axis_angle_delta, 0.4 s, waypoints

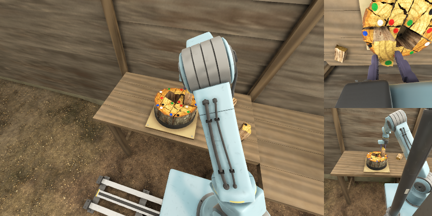R 567 195 232, -1 1 -100, -20 98 1, 34. Base. Camera 13 205 733, 59 17 -79, 27 -96 0

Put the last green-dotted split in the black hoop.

position: 0.0 0.0 -4.0; gripper: 0.0
base: 0.0 0.0 0.0
